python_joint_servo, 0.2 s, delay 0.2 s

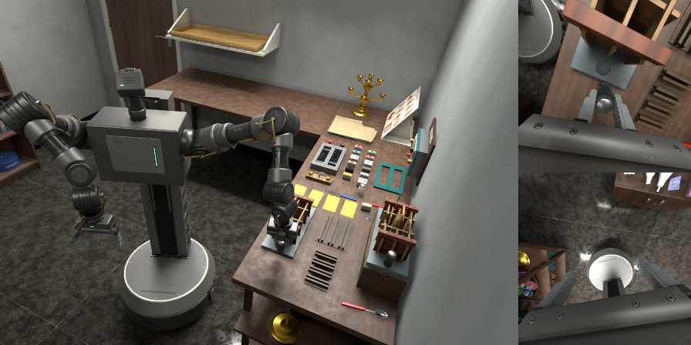R joints 133 -4 -134 110 -34 27 -159, 455 -35 161, 0 0 -100, 0 -100 0, 110. L joints -29 129 -16 109 -42 20 -71, 337 600 94, -14 5 -99, 20 98 2, 29. Torso joints 653. Base. Camera 1221 489 1063, -81 0 -58, -4 100 6
right.servo_j([2.315, -0.075, -2.334, 1.916, -0.589, 0.469, -2.781])
right.gripper.move(0.110)
left.servo_j([-0.502, 2.256, -0.282, 1.903, -0.733, 0.354, -1.235])
left.gripper.move(0.029)
torso.move(0.653)
base.move(0.000, 0.000, 0.000)

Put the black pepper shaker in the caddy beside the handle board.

left.servo_j([-0.481, 2.251, -0.356, 2.015, -0.731, 0.253, -1.385])
left.gripper.move(0.000)
